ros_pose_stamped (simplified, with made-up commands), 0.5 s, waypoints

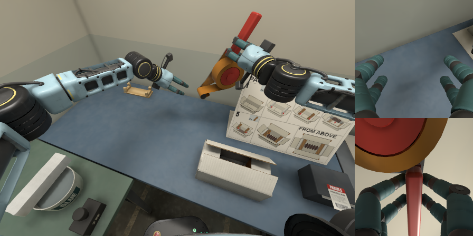R 588 -259 1205, 99 10 -5, -8 93 36, 15, tips 19 -15 130, 19 16 131, -19 16 131, -19 -15 130. L 646 -56 1026, 44 -57 -70, -78 -63 2, 88, tips 19 52 131, 19 -52 131, -19 -52 131, -19 52 131. Base. Head -6 50. Camera 132 -10 1409, 64 -7 -77, -10 -99 0
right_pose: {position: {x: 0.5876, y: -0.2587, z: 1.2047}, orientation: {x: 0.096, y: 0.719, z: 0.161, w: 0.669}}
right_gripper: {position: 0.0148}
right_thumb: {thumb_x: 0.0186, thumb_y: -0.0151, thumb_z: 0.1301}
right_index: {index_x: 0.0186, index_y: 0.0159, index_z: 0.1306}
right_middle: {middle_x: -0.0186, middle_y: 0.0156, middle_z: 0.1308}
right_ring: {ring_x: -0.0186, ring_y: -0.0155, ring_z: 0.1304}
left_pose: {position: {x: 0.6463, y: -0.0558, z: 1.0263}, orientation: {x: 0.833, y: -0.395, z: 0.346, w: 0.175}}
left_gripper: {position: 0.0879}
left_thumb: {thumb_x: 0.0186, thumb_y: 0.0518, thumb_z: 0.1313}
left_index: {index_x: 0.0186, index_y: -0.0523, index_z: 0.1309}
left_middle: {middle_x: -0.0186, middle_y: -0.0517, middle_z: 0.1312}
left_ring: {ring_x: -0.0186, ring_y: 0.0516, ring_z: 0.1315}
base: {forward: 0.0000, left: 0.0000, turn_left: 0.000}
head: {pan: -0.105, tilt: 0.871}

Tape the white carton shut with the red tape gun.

right_pose: {position: {x: 0.5804, y: -0.2585, z: 1.2190}, orientation: {x: 0.059, y: 0.704, z: 0.152, w: 0.691}}
right_gripper: {position: 0.0003}
right_thumb: {thumb_x: 0.0186, thumb_y: 0.0128, thumb_z: 0.1142}
right_index: {index_x: 0.0186, index_y: -0.0254, index_z: 0.1004}
right_middle: {middle_x: -0.0186, middle_y: -0.0259, middle_z: 0.1006}
right_ring: {ring_x: -0.0186, ring_y: 0.0247, ring_z: 0.1014}
left_pose: {position: {x: 0.6578, y: -0.0715, z: 1.0260}, orientation: {x: 0.814, y: -0.400, z: 0.378, w: 0.186}}
left_gripper: {position: 0.0882}
left_thumb: {thumb_x: 0.0186, thumb_y: 0.0523, thumb_z: 0.1313}
left_index: {index_x: 0.0186, index_y: -0.0524, index_z: 0.1315}
left_middle: {middle_x: -0.0186, middle_y: -0.0523, middle_z: 0.1318}
left_ring: {ring_x: -0.0186, ring_y: 0.0519, ring_z: 0.1314}
base: {forward: -0.0001, left: -0.0001, turn_left: 0.000}
